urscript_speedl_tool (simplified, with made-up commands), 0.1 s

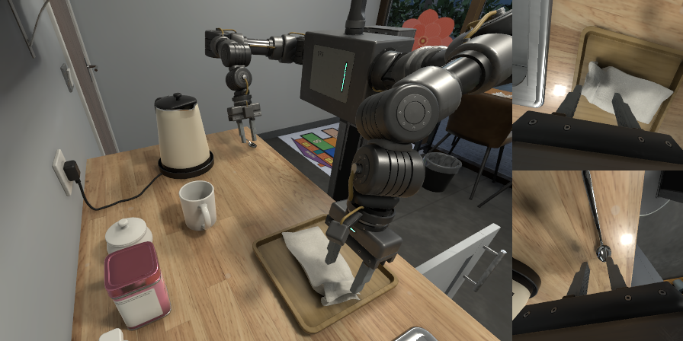R -30 423 870, 16 94 -30, 89 0 45, 31. L 155 412 301, -13 99 -7, -45 0 89, 56. Camera 463, 0 54 84, 100 1 0

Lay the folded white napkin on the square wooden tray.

right: speedl(in_tool([0.129, 0.025, -0.054, 0.02, 0.01, 0.04]), a=5)
right: rq_move(183)
left: speedl(in_tool([0.000, -0.052, 0.017, -0.03, -0.31, -0.01]), a=5)
left: rq_move(218)
